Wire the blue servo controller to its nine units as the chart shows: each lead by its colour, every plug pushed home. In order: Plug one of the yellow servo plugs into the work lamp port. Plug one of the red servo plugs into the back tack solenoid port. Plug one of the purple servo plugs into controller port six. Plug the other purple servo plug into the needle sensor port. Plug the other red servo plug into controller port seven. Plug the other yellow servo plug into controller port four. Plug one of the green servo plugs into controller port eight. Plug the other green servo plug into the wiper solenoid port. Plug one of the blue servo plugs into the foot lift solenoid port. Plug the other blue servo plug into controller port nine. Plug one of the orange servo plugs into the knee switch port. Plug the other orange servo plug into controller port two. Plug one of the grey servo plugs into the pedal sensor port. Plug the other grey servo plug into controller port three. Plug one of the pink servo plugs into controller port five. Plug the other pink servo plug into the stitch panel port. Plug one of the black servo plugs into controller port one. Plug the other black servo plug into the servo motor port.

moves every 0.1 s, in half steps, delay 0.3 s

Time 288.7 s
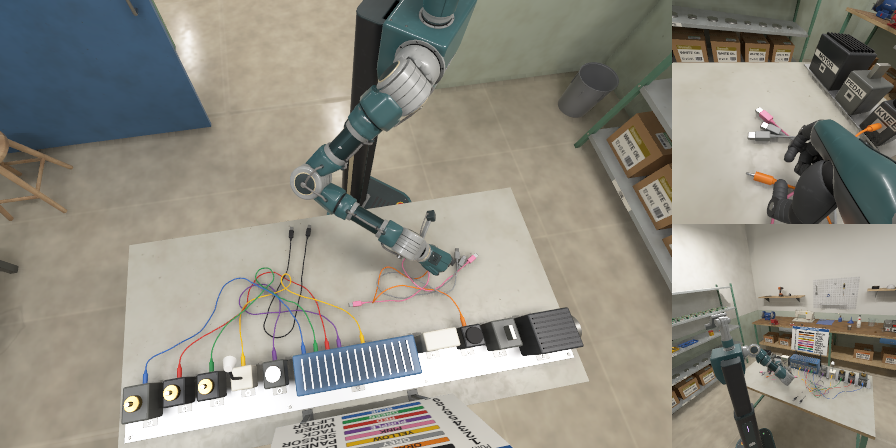C567 R580773340516592535587503451013t517528606i518566608m507544574r490541566l479539560e482716377

hold
hold
hold
R505506506
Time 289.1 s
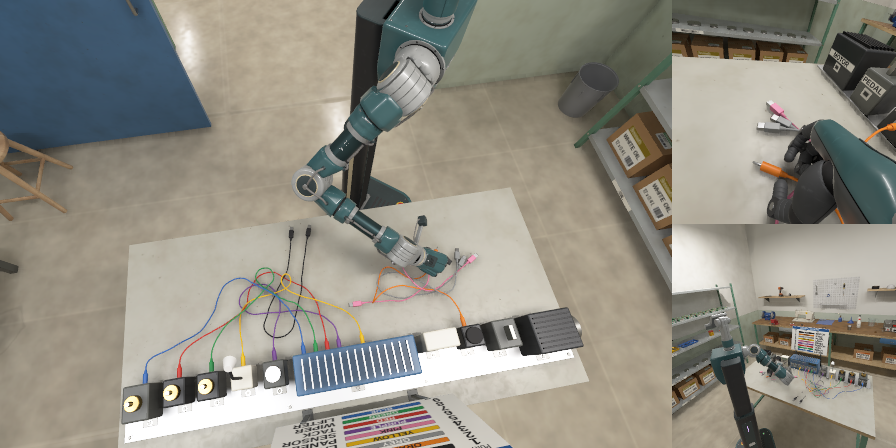C567 R579780341517591537591500458013t517528606i518566608m507544574r490541566l479539560e483717377

R511512512
R515514516500502500500
R515514514
R510516510
R504518505498500501500
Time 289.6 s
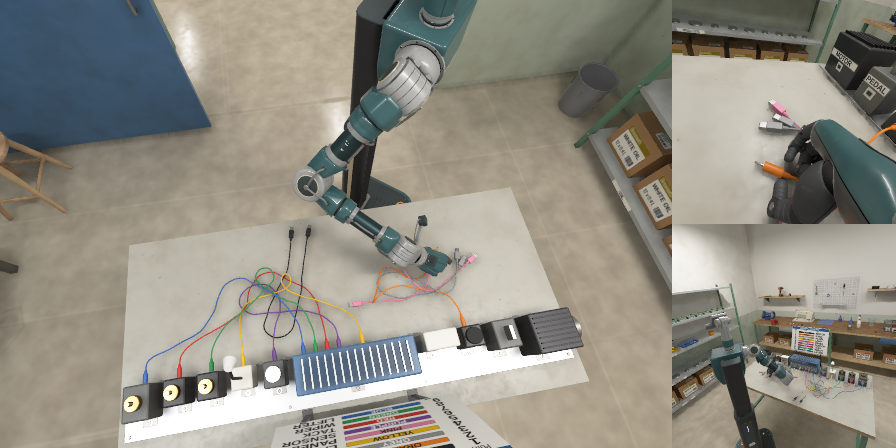C567 R580781342517591537591500458013t517528606i518566608m507544574r490541566l479539560e484718377

R500516503
R501512502
R501508502
hold
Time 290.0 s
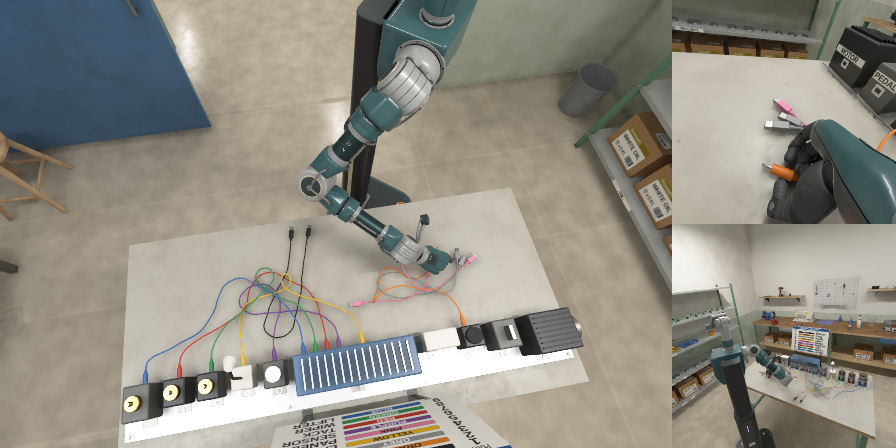C567 R582784344517591537590500457013t517528606i518566608m507544574r490541566l479539560e486720378

hold
Rt500502500i500497500
Rt499505500i500495500
hold
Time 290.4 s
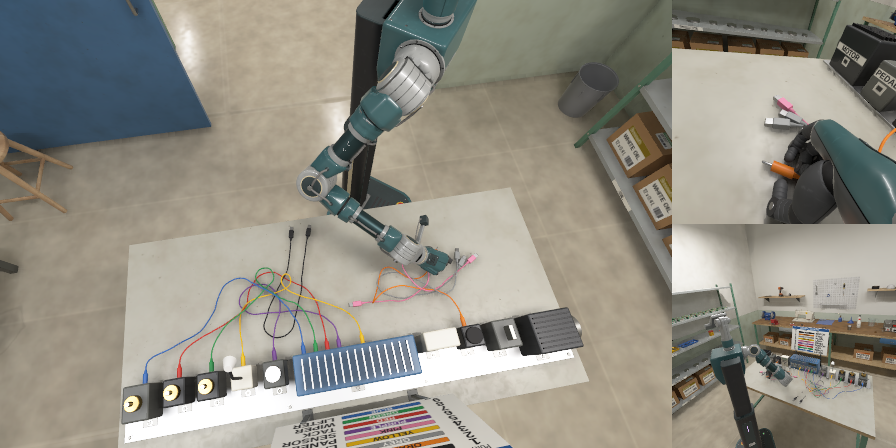C567 R582786344517591537590500457013t518528606i518566607m507544574r490541566l479539560e486720378

Ri500496501
Ri500496501
Rt500502501i501496501
Rt500502501i501495500
Rt500503500i501495500
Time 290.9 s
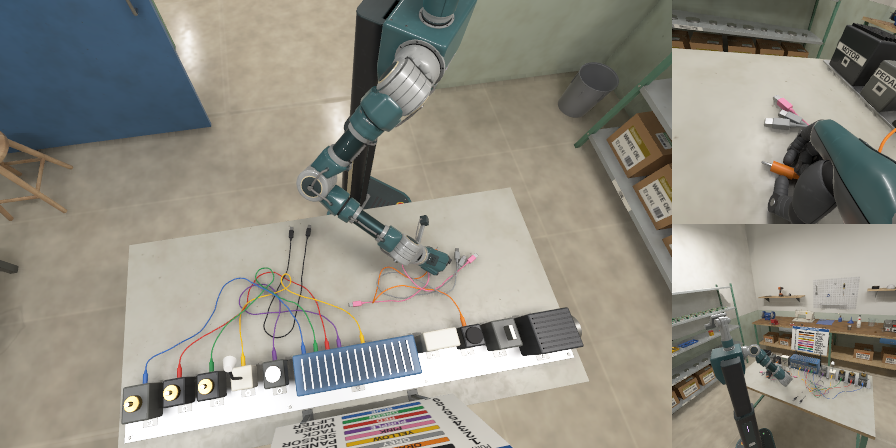C567 R582786344517592536590500457006t518532606i518562607m507544574r490541566l479539560e486720378

Rt500501499i500498498
Rt500506497i501494496m500500498r500500498l500500498
Rt501510495i502490494m500500497r500500497
Rt501511496i502489495m500500497l501500497
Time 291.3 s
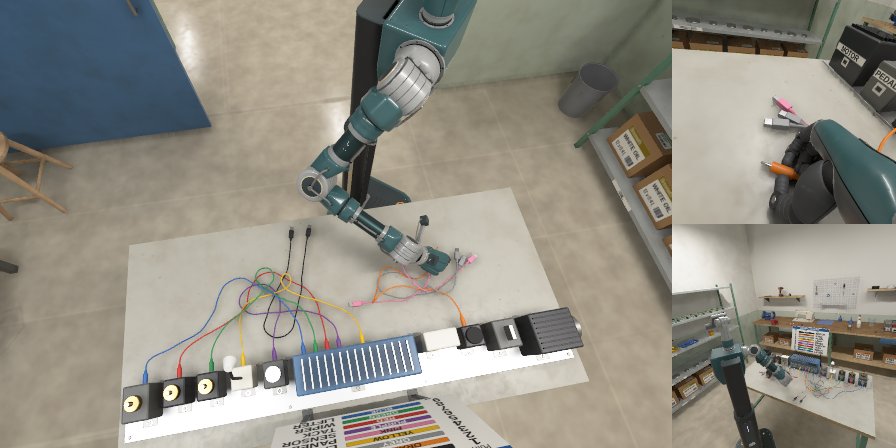C567 R583786344517592536590500457003t518533606i519558608m507544574r490541566l479539560e486720378

Rm500500497r500500497
Rm500500497r500500497l501500498
Rm500500497l500500498
Rt501511495m500500497r500500497l500500498
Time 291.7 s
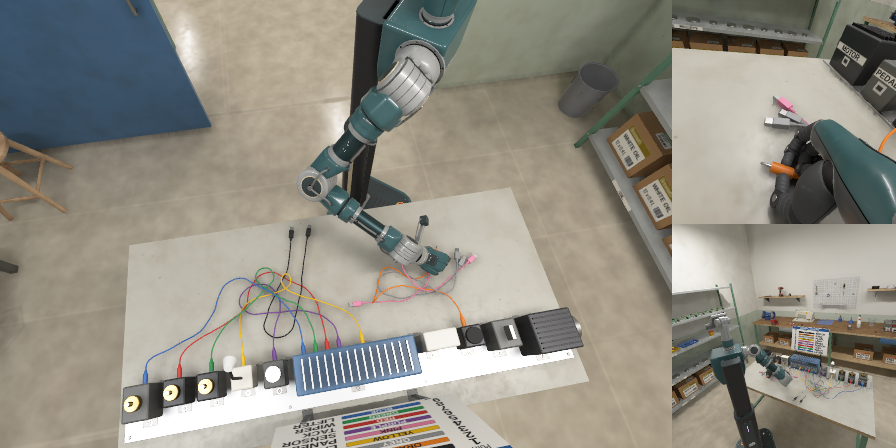C567 R582786344517592536590500457001t518535605i520557607m507544571r490541563l479539557e486720378

hold
Rm500500497r499501497l500501498
R500498503
R500490503m500500497l500501498
R500470503t500509496i500491495m500501498r500501499
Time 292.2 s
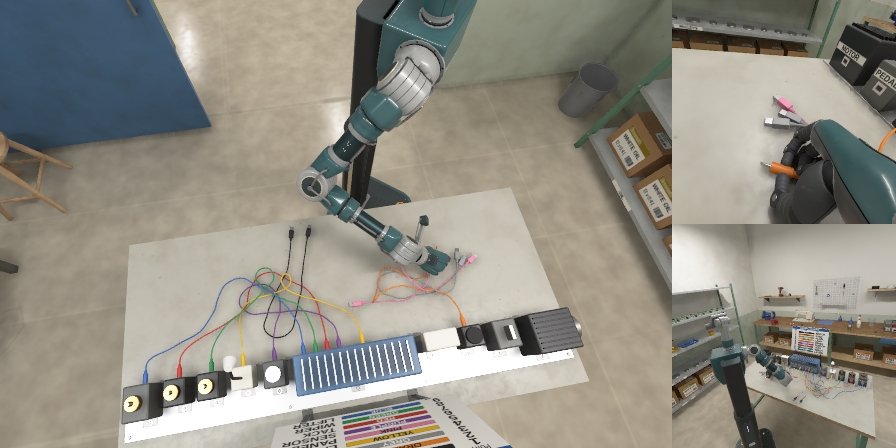C567 R582786344517592536590500457001t518535605i520557607m507544567r491540559l479539554e486720378

R497450500500504500500t500505498i499494497r500501499l500501498
R487434490503520498500t500504498i500495498m500501499r500501499
R477428482505536496500r500501499
R468432477506546495500t501505498
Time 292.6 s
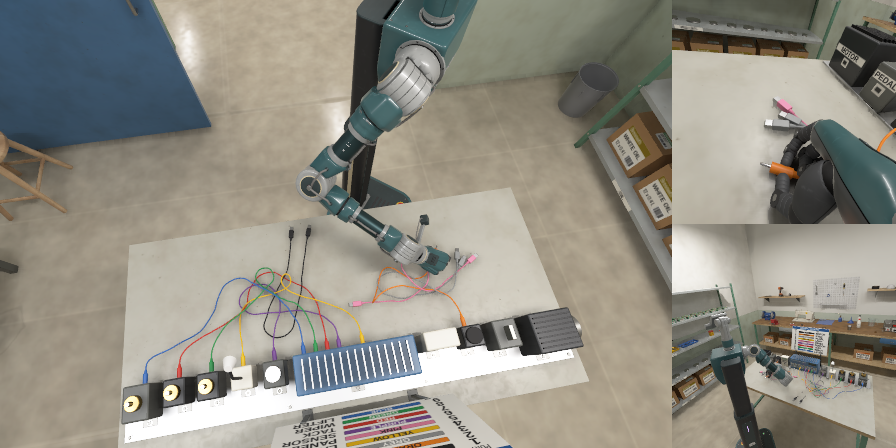C567 R582783344517591537590500457001t518535606i520557608m507544563r490541557l478541552e485719378

R465438473506552495500t501506497i501493496
R463448470505554496500t501507497i501492496
R463456470502554496500t501508496i502491495
R463462470500554497500t501509496
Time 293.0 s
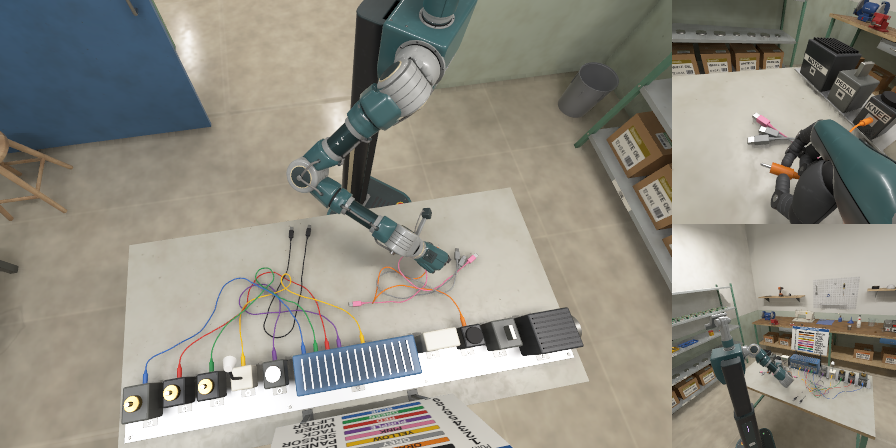C567 R578769340527590534579500439002t517534606i519557608m507545562r490543556l478542551e479716384

R466466471502554499500t501511495i502490494
R466470471502554499500i502489494
R466474471500554500500e537528553
R466480471500554500500e525518537
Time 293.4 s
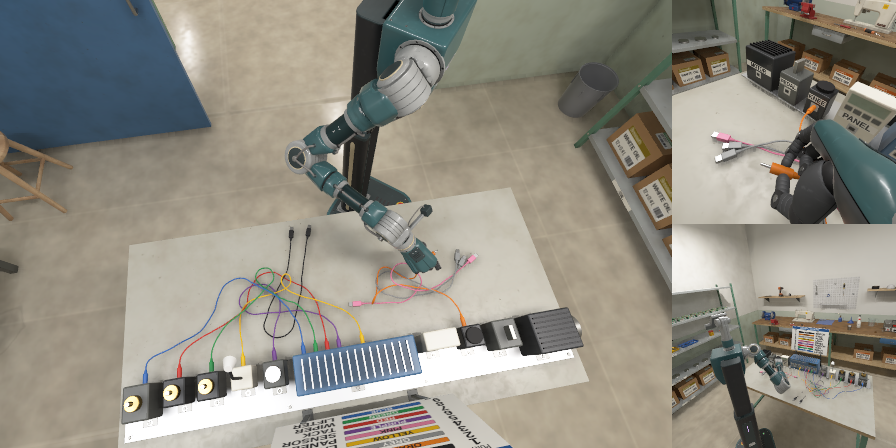C567 R571759333541588523549500413002t517534606i519556608m507545562r490543556l478542551e479718400

R466484471500554500500e516512518
R466490471501554502500e514512509
R467496469498554501500t504510495i497492495e518514504
R469502471498554501500t504511494i497491494e522514499
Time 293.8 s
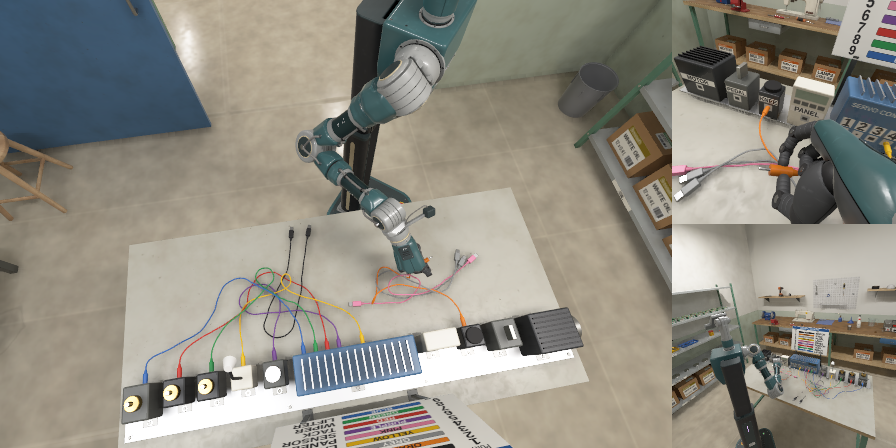C567 R563754326548588506512500401001t516535606i523555608m507545562r490543556l478542551e485724411

R469508471500556500500e521516492
R467514469501556502500e521516482
R466520468501554502500e521516475
R467524469501554502500e519514468
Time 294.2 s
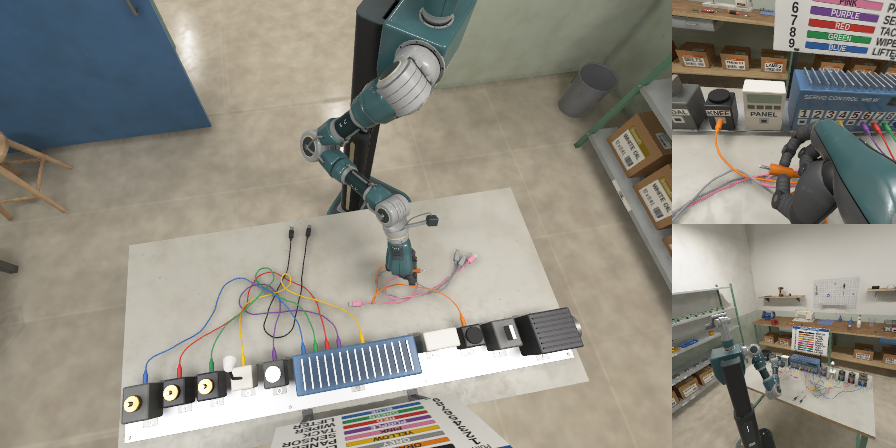C567 R556753319546588487474500404001t517534606i520556608m507545562r490543556l478542551e488726413

R466526471501554502500t501510495i501492495e520516463
R467528469501554502500t501508496i501493496e538524467
R467530469502554503500t501510495i502492495e547528465
R469534471504554505500t501508496i502492496e555528464
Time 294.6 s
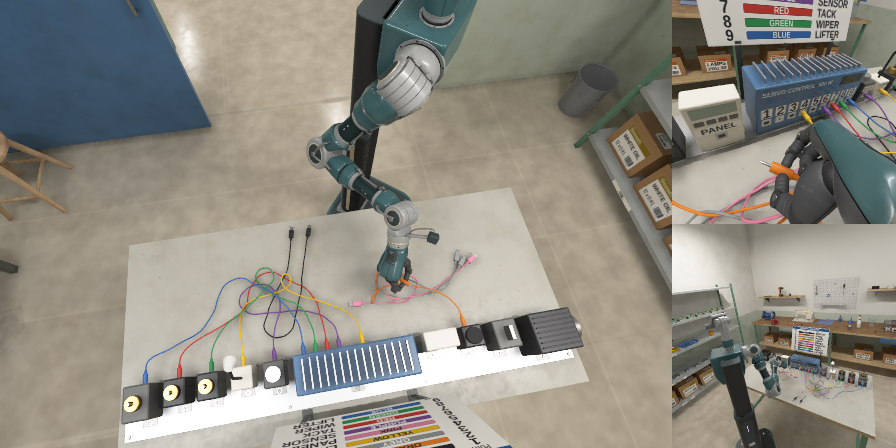C567 R548757312538588471438501421001t518534606i519556608m507545562r490543556l478542551e493729408

R467536469505554504500t501509495i502491495e561528462
R469538471507552502500t501511495i501490494e567524463
R473538473507546502500e561520462
R481536472505536504500e550512460
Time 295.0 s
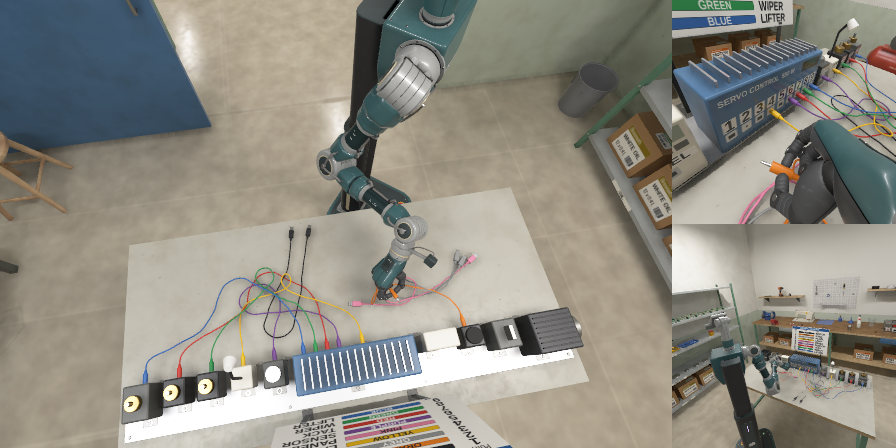C567 R540763304523589461413500451002t518535606i519556608m507545562r490543556l478542551e501734401

R486534471504528502500t501509496i502491495
R493528473501516502500t500506498i501494497
R499522478500506500500t500504498i501495497
R502510489t500505498i501494497
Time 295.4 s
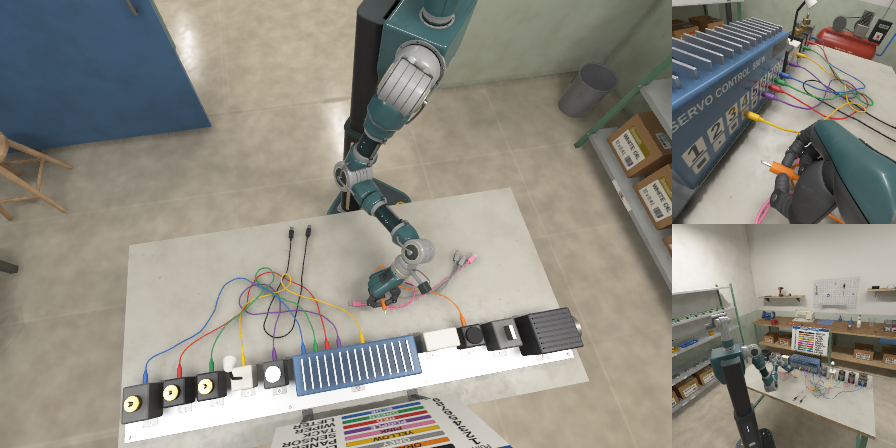C567 R534771298508591459402500481001t518535606i518556608m507545562r490543556l478542551e514739394

hold
hold
hold
hold
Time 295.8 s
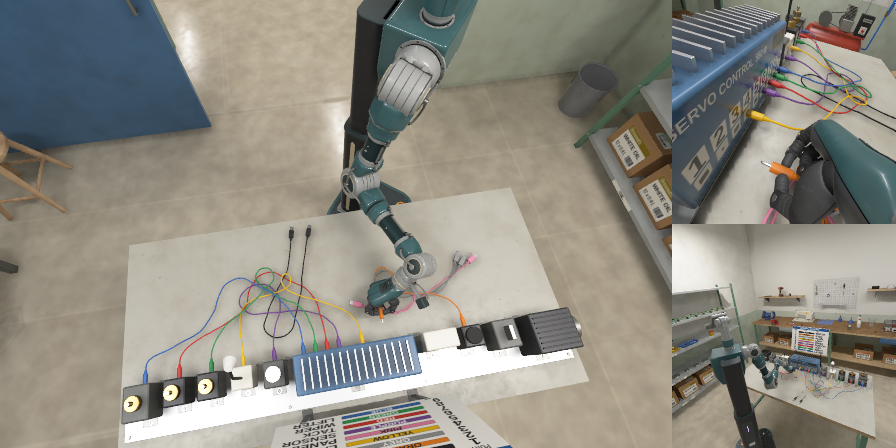C567 R533776293504591460401500489002t518534606i518557608m507545562r490543556l478542551e518739390

hold
hold
hold
R500500500
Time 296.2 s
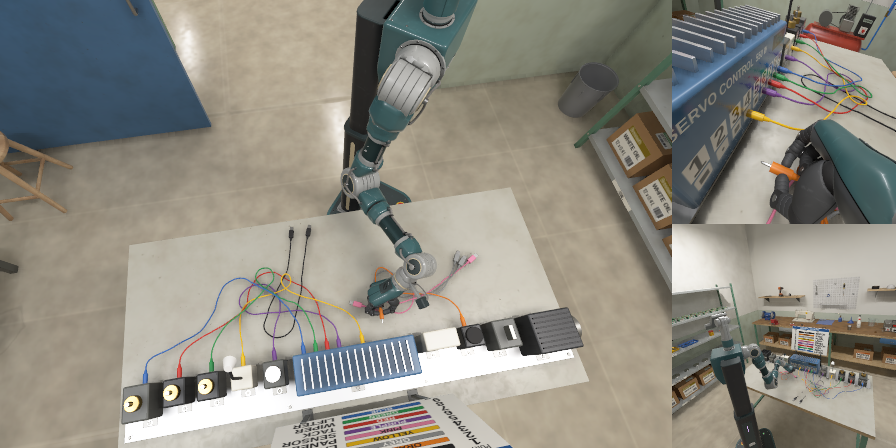C567 R533776293505591460401500489002t518534606i518557608m507545562r490543556l478542551e518739390

R500500493500498500500
R501498484500496500500
R503496478503494500500
R504496475503492500500
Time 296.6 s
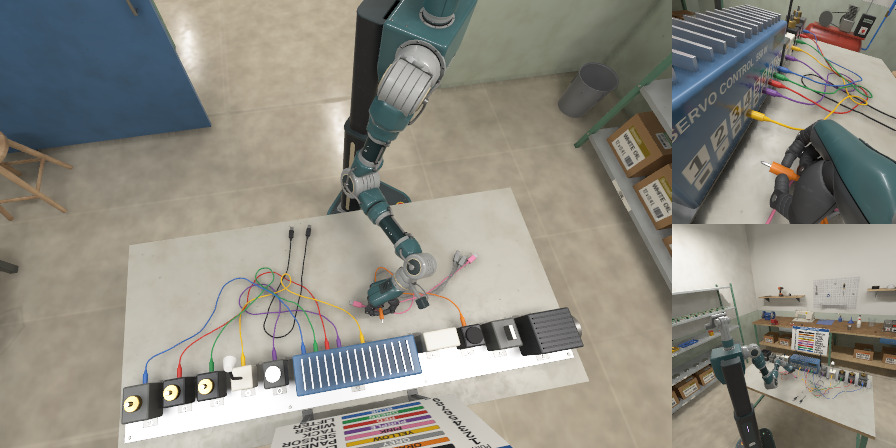C567 R533776293505591460401500489002t518534606i518557608m507545562r490543556l478542551e518739389

R504496472500492500500
R503498473500492500500
R504496475
R504496475
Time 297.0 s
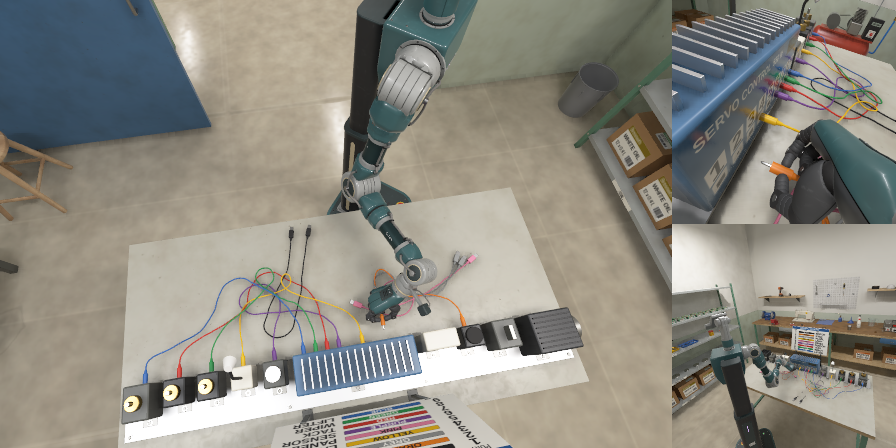C567 R534776288506592461401500484002t518534606i518557608m507545562r490543556l478542551e519738386

R504498482500498500500
R503500488
R502498493
R501498494500500500500
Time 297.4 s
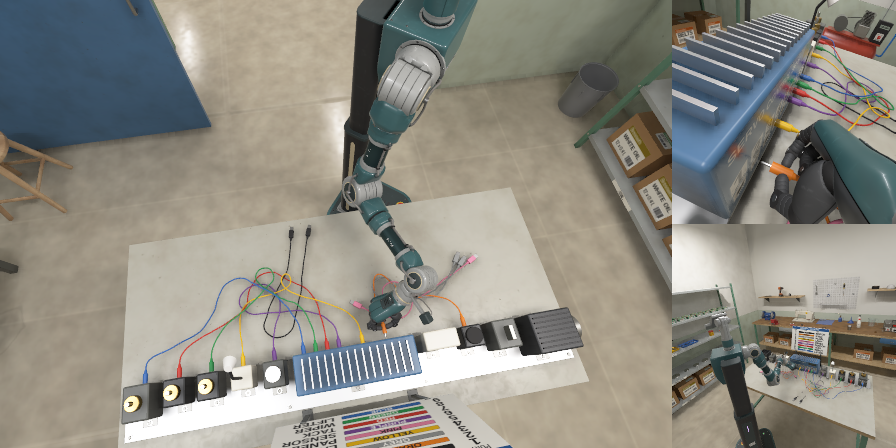C567 R535776282507592462402500481002t518534606i518557608m507545562r490543556l478542551e519737381

R502498496
R502498496
Rt500506497
Rt500508497i501493496
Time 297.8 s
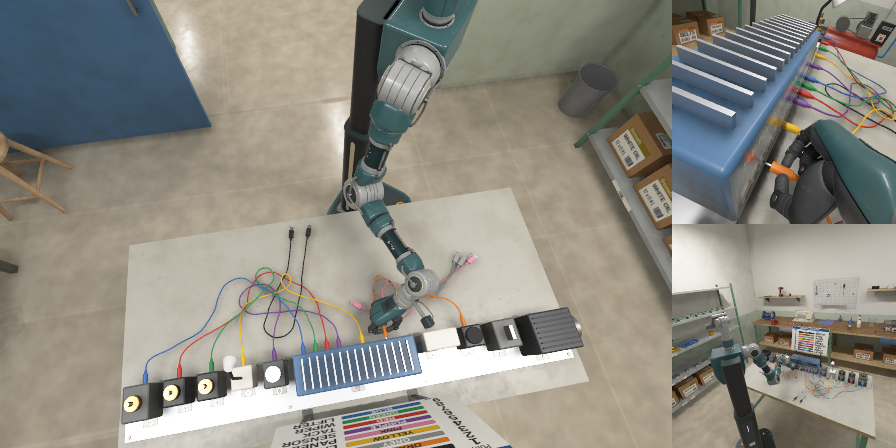C567 R535776280508592462402500480002t518534606i518557608m507545562r490543556l478542551e520737379

Rt501509496i502492495
Rt501510496i502490495
Rt501510495i502489494
R503498500500502500500t502515492i503485491m500500501l500500501
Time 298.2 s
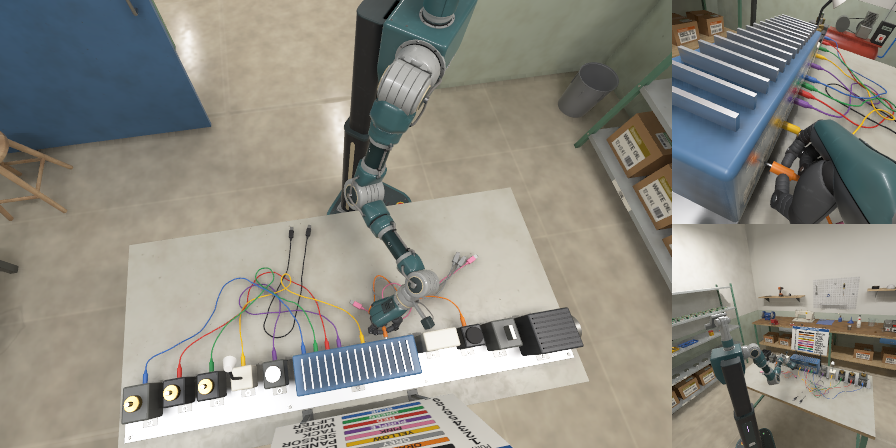C567 R535776280507592462402500481002t517534606i518557608m507545562r490543556l478542551e521737378

R503498500500506500500t503521487i505480486
R502498499500508500500
R502498496
R501496492
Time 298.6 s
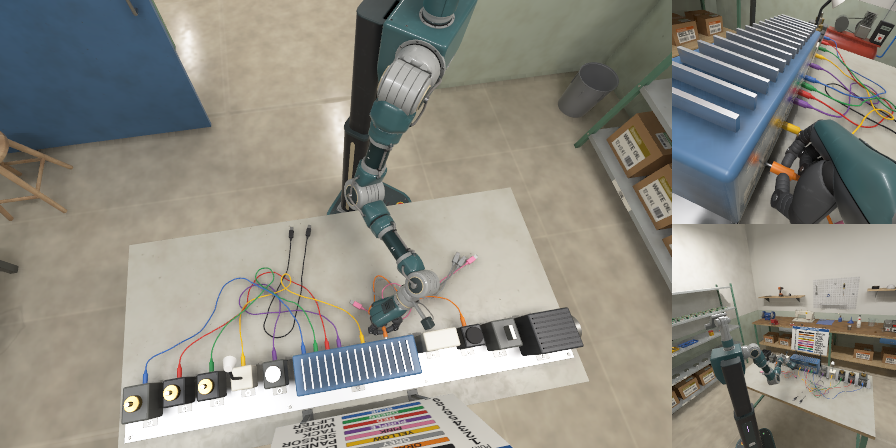C567 R535776280507592462402500482001t518535606i518556608m507545563r490543556l478542551e521737378

R504496489l501500500e498494484
R503496488
R503496488
R505496486
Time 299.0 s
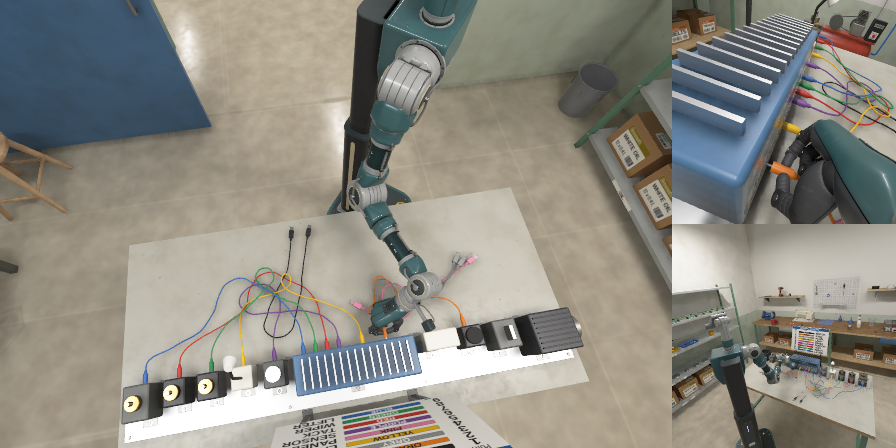C567 R536775279506592462401500485000t517535606i518556608m507545563r490543556l478542551e523737377

R505496484
R507494482
R507494480
R508496484
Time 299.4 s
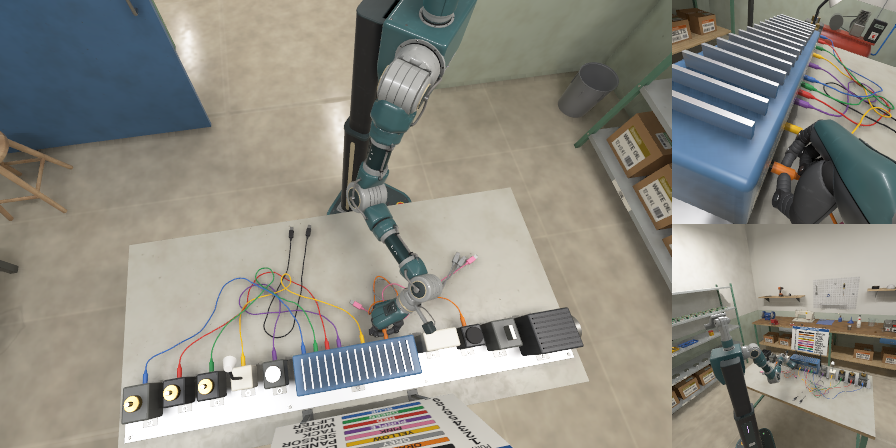C567 R536776278506593462401500485000t516536606i518557608m507545563r490543556l478542551e523736375

hold
hold
R504496492
R500496497
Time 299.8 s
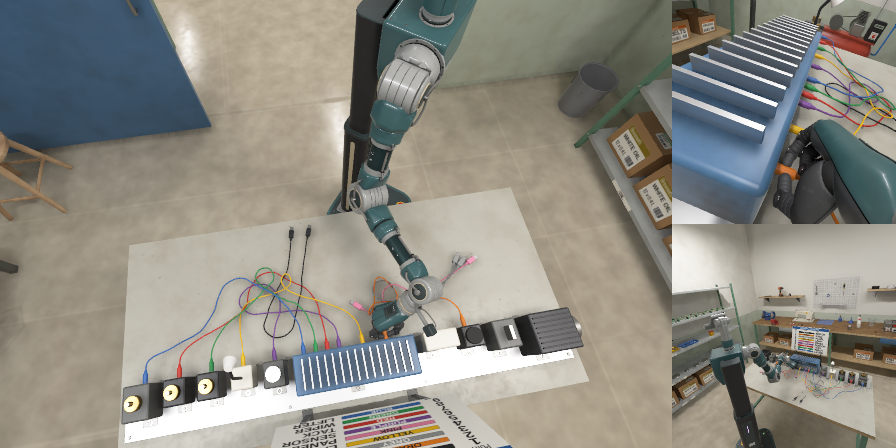C567 R536775277506593463401500485000t515536605i518557608m507545563r490543556l478542551e523736374

R500498503
R499498506t503516491i503484490
R499498506t501506497i501494497
Rt499500500i499500500
Rt499499500i499501500
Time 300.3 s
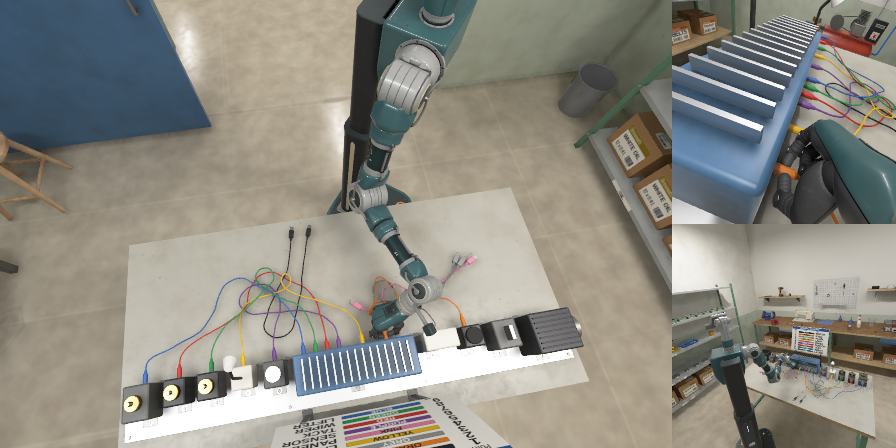C567 R536775277506592462401500485000t516536606i518557608m507545563r490543556l478542551e523736375

R501500504t499498500i500502500
Rt500497501
Rt500495501i500503500
Rt500497499i500503499
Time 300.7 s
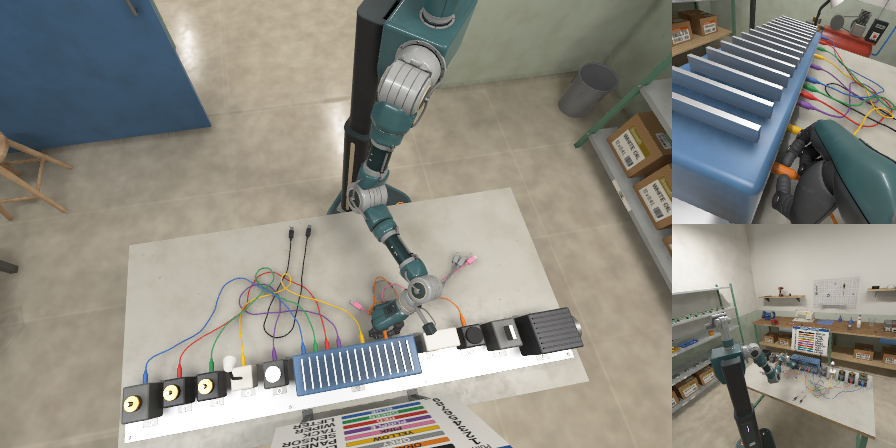C567 R536775277506592462401500485003t516534606i518559609m507545563r490543556l478542551e523736375

Rt500500499
Rt501501499i500502499m500499505r500497503l500498504
R500496503t501501500m500498507r500498506l500499503
R497482510m500498508r500499505l500499506
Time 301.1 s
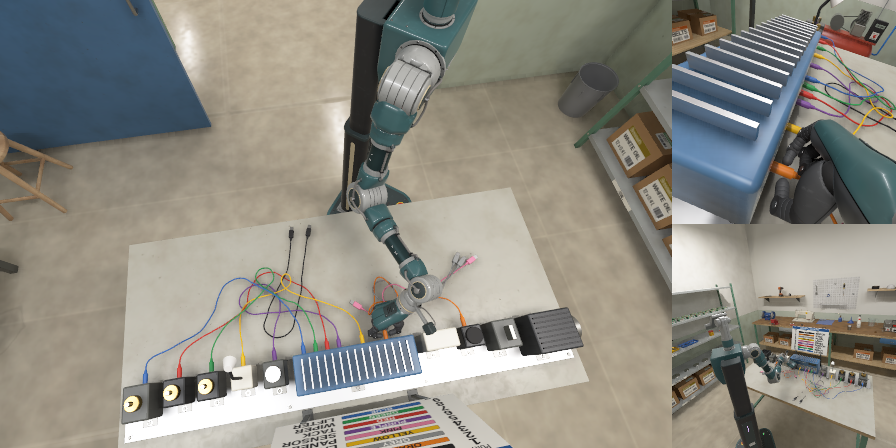C567 R536776277506592462401500485009t516530606i518562608m507545563r490543556l478542551e523736375

R495466521m500500506r500500503l501499504
R494456539t501500500r500500502l501499504
R490456557r500500502
R487466567r500500502
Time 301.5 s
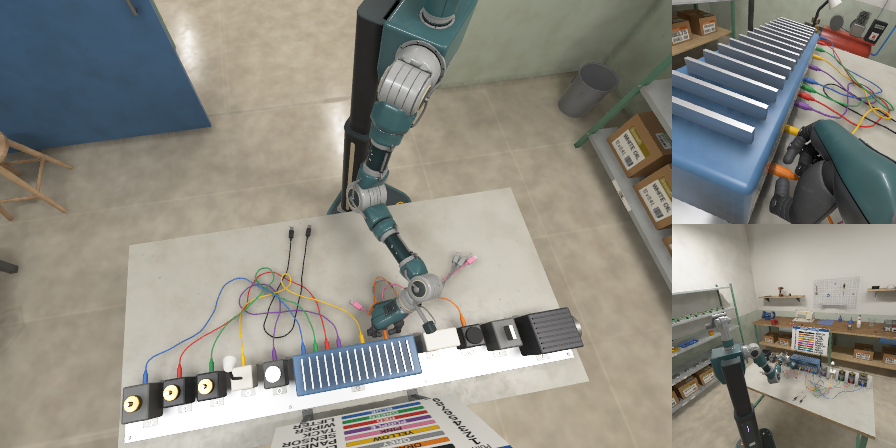C567 R536773278506592462401500485007t517531606i518563608m507543571r490541561l478540556e522736376

R487476570r500500502l500500501e470504547
R489486563m500500501r500500502
R493490550r500500502
R495492536
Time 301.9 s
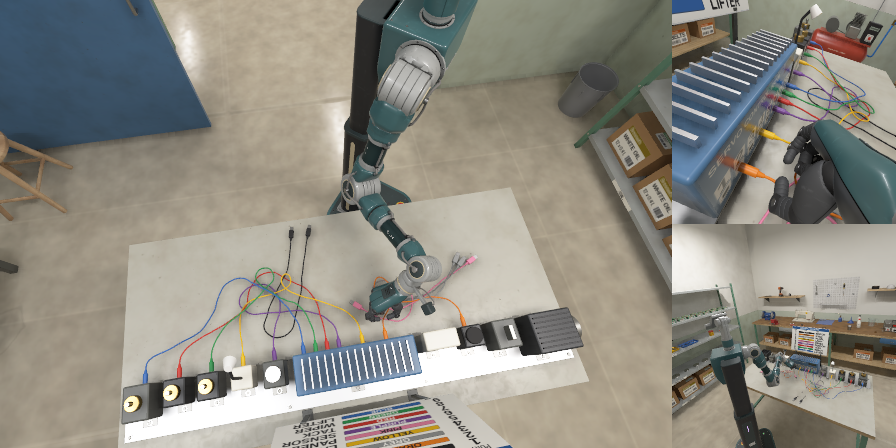C567 R534766290506592462401500485008t517531606i518563608m507544573r490540564l479539559e518738383

R496494525
R496496515
hold
hold
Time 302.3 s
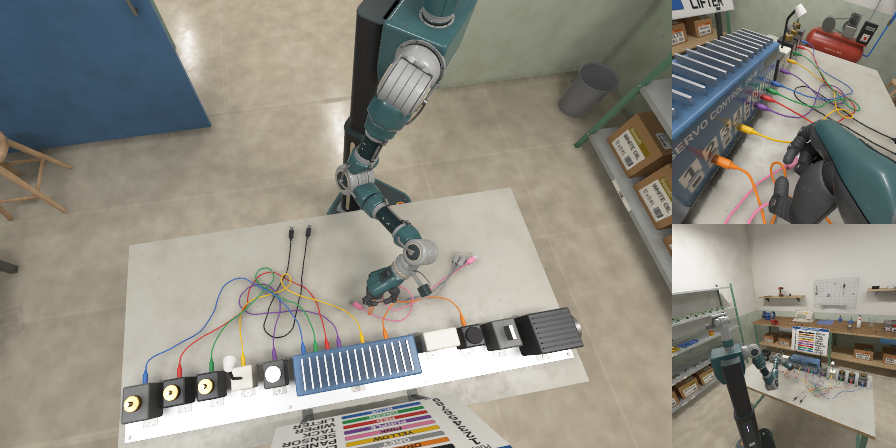C567 R532763299506592462401500484008t517531606i518563608m507544574r490540566l479539560e514738392

R501500502
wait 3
R503500500
hold
hold
R500498503
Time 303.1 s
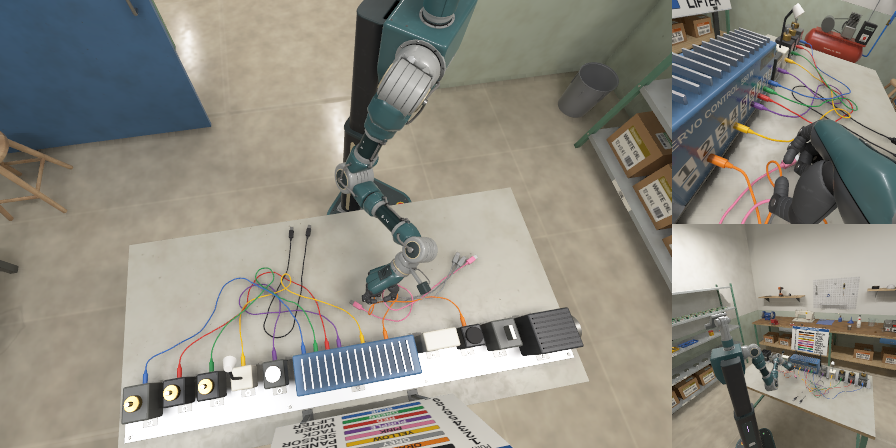C567 R532763300506592462401500485008t517531606i518563608m507544574r490540566l479539560e514738393

hold
Rt500499502i499501503
Rt501494508i498509511
Rt501480517i497525517
Rt498465516i498534513
Rt499469508i500527504
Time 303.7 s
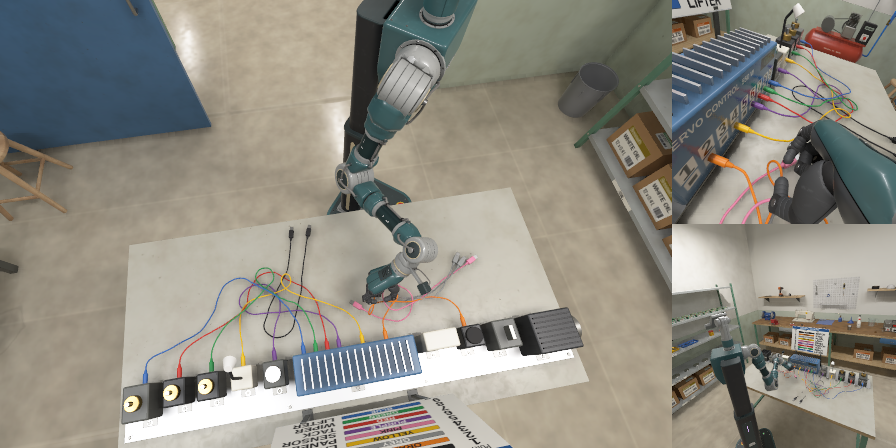C567 R532763300506592462401500485009t517530607i517565610m507544574r490540566l479539560e514738393

Rt497478499i500516498
Ri500506498
hold
hold
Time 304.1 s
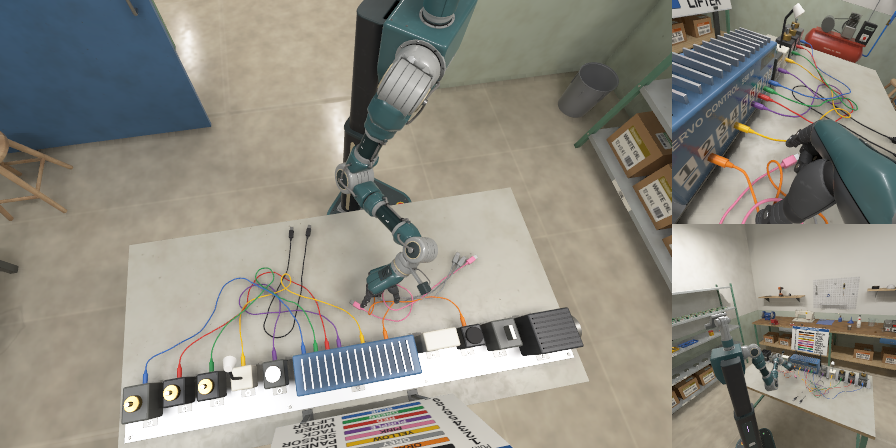C567 R532763300506592462401500485062t517495625i515600626m507544574r490540566l479539560e514738393

Rt500499500
hold
hold
hold
hold
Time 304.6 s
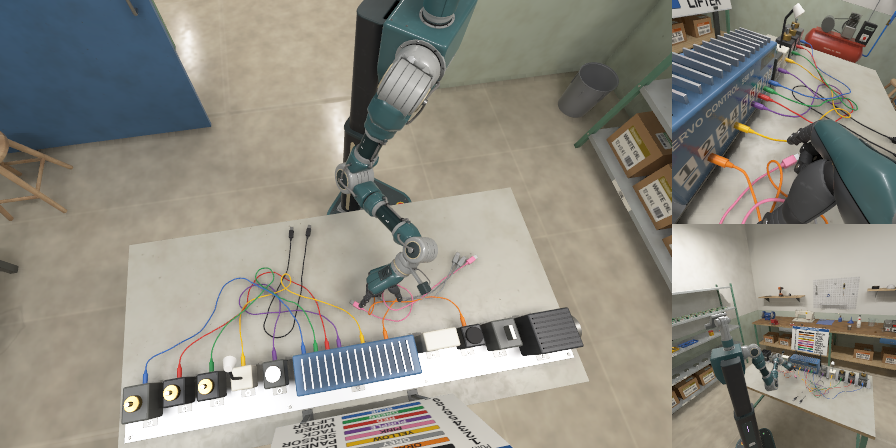C567 R532763300506592462401500485072t515488623i515605624m507544574r490540566l479539560e514738393

R508496507502490496500t500505501i500495501
R516494511507480492500t500507501i500492501
R525490517512466489500t500512501i500489501e469492505
R532488519513456488500t500514500i500493499e462488503
R538488521518448487500t500512500e460484500
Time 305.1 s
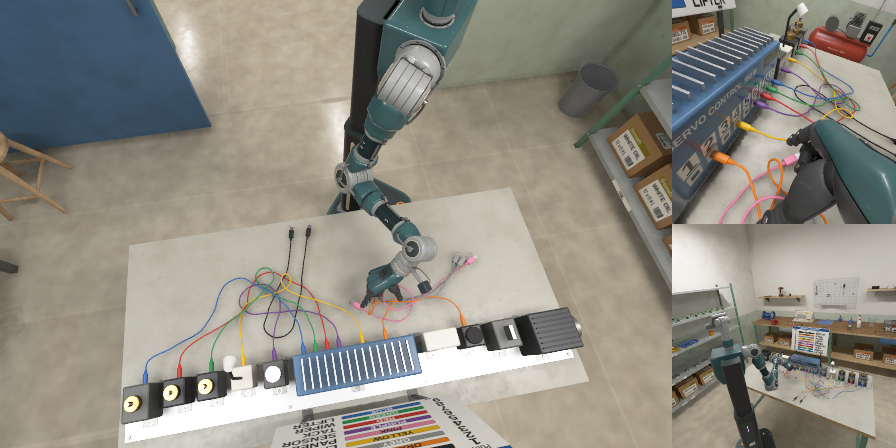C567 R533763301509593464402502480066t515491624i515600626m507544574r490540566l479539560e513738393

R545488524520442487500t500512500i500493499e462482493
R551490525520438490500t500513500i500489500e462482486
R551492525520438493500t500512500i500488500e465480479
R553496525518436494500t500510500i500488500e468480474
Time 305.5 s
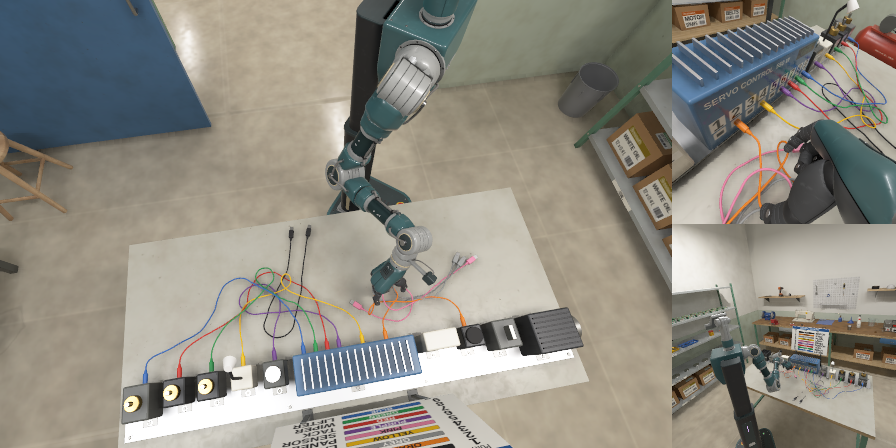C567 R541761305526594480414514451046t515506624i515590625m507544574r490540566l479539560e507736394

R555498527515436496500t500508500i500488500e473480470
R557498527512436499500t500501500i500496500e477480465
R559498529508436501500t501514497i502484496m500500498r500500498l500500498
R559500529506436501500t500502500i500497500m499500500r499500500l501500500
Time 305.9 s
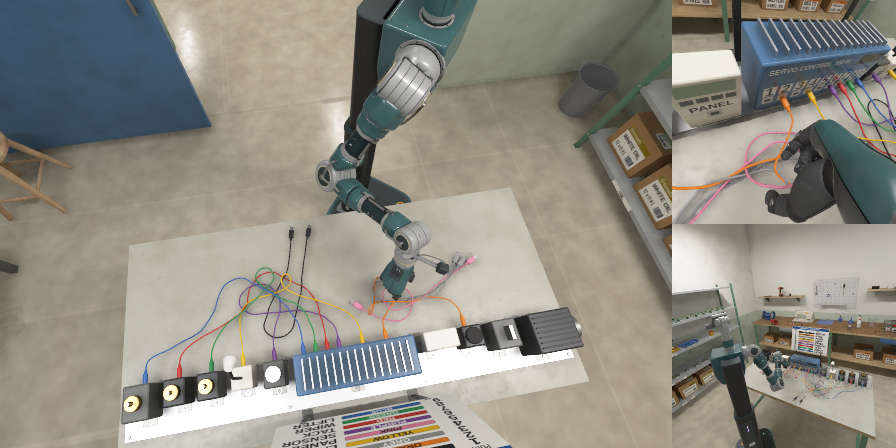C567 R552760311534594508444526421024t515520624i515574625m507544574r490540566l479539560e499732391

R560500530502436499500t500503500i500496500r499500500
R560498530498436497500t501514496i502486496m500500498r500500499l500500499
R559498533494438495500t500499500i500503500m500500501r500500501l500500501
R557500533490440490500i499507501m500500501l500500501
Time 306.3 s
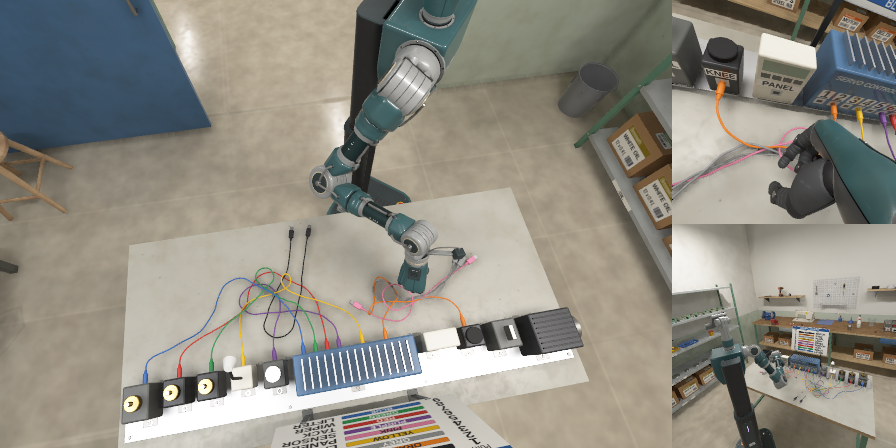C567 R564760318525593527485531406011t515528624i516564625m506544574r490540565l479539559e495728383

R557502533490440487500r500500501
R557506533491442484500i499504501
R555510531490442483500
R553518531491444477500
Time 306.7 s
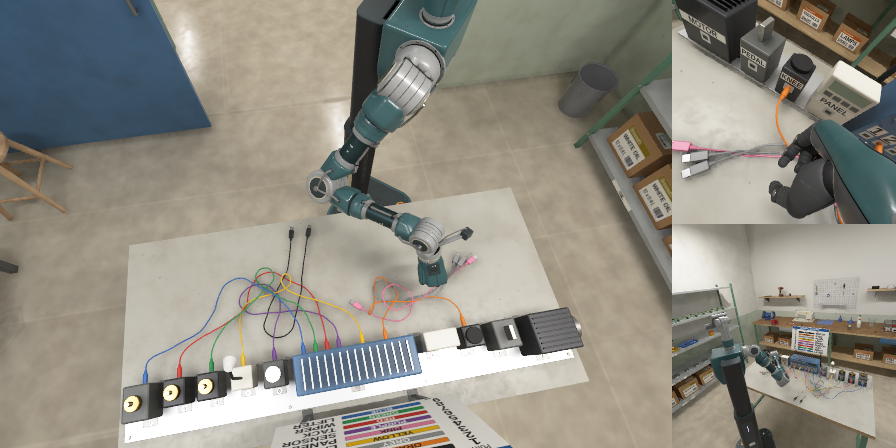C567 R575760324516594531529526408012t515528624i516566625m506544574r490540566l479539560e493725378

R549524529492446476500
R542530526495452476500
R538532521498458477500
R530536517500466480500
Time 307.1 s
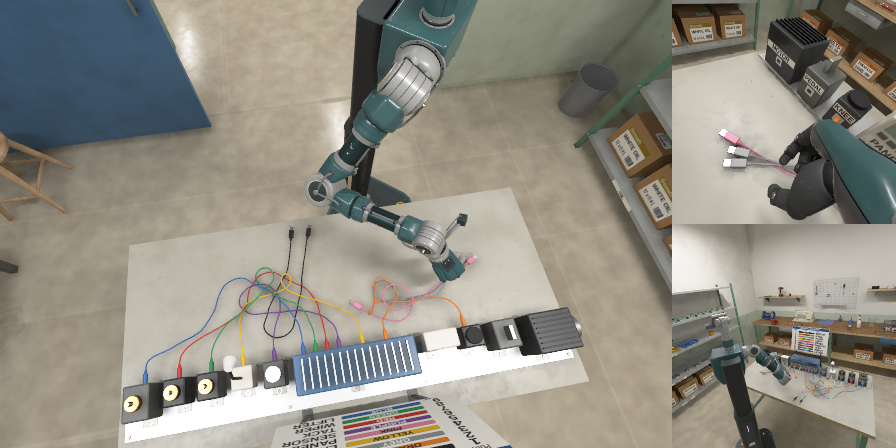C567 R587763331515594532567514427015t515526624i515568625m506544574r490540566l479539560e492723375

R524538512499476486500
R513536508498486491500
R505530506
R501518504
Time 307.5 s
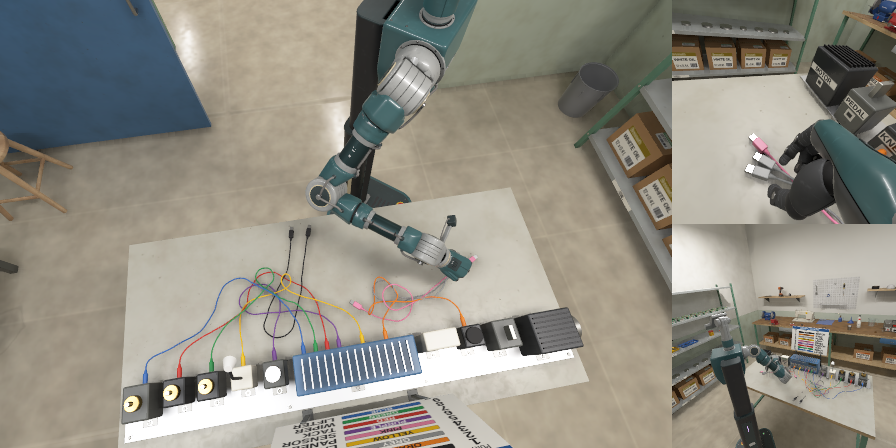C567 R594770335518592535586503449015t515526624i515568625m506544574r490540566l479539560e493722371

hold
R501500502500500500500
hold
R502498503t500501501i500499500
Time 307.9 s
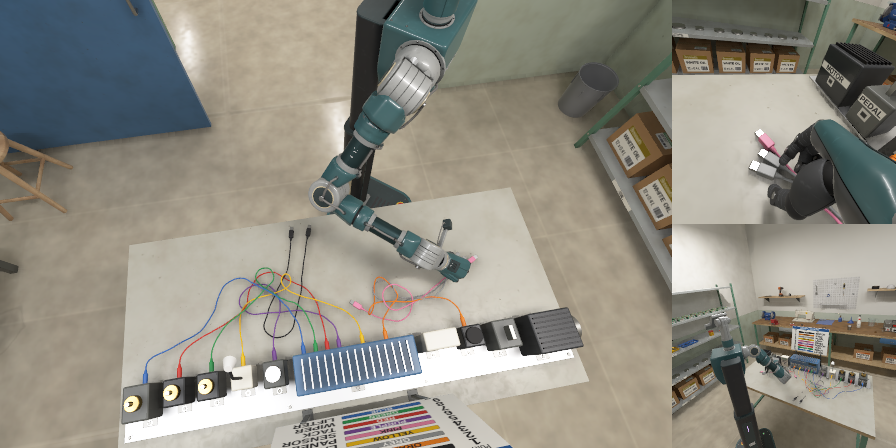C567 R595776336519591536588500453015t515526624i515568625m506544574r490540566l479539560e495723371

R509498516492500503500t500504500i500495499m500500499r500500499l500500499
R517500530488498507500t500501500i500498500m500499500r501500500
R524502542483496510500t500503499i500497499r500500499
R527502543480496510500t501508498i501492498m500500498r500500498l501500498
R524508539482498509500t500501500i500499500m500501500r499500500l501500500
R521514532485498506500t500506499i500494499m500500499r500500499l500500499
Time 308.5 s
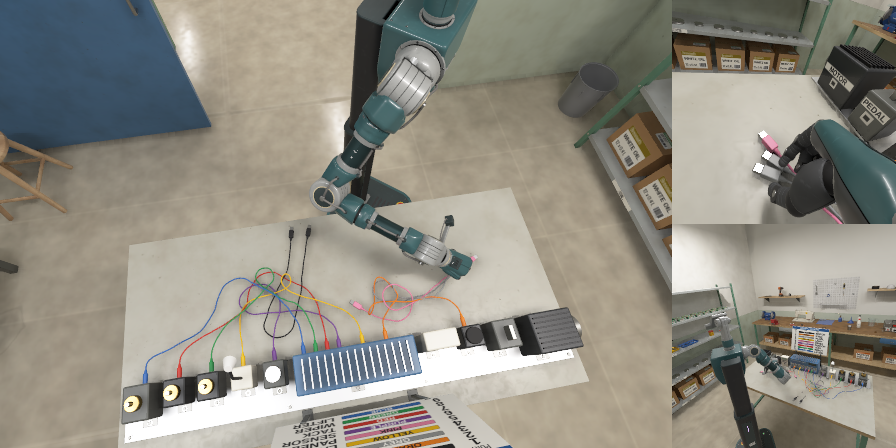C567 R597776338517593532588500453011t515528624i515565625m506544574r490540566l478539559e495724372

R512520519t499496501i499504501m500500501r500500502l500500501
R503520508497500502500t500503499i500497499r500501500
R498516501t499496501i499504501m500500501r500500501
R498508497t500497501
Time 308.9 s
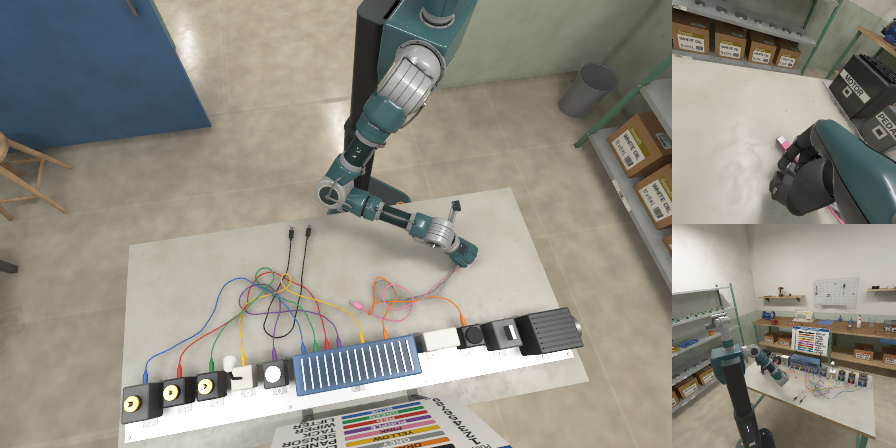C567 R601778345510597520589500455005t516532623i516561624m506544573r490540565l479539558e499728377

R496504495
R495502494
R495500494
hold
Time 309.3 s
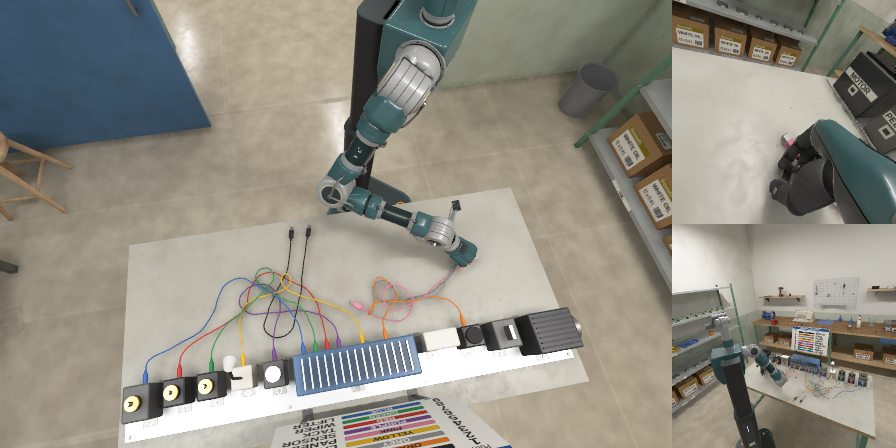C567 R602781345509598519589500455008t515531624i515563625m506543574r490540566l479539559e500729378

Rt498499500
hold
R500502503t499505500i501496500
Rt499504500i500496500
